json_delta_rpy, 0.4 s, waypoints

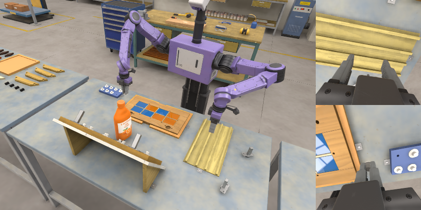R 459 -296 76, 0 -1 -100, 14 -99 1, 11. L 441 351 108, 0 0 -100, -99 -14 0, 67. Base. Camera 1292 537 865, -66 -44 -61, -58 82 4

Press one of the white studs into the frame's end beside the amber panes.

{"right": {"position": {"x": -9.9, "y": 159.9, "z": -0.1}, "rotation": {"roll": 0.5, "pitch": 0.0, "yaw": 0.0}, "grip": 0.00}, "left": {"position": {"x": -0.1, "y": -0.6, "z": 0.3}}}
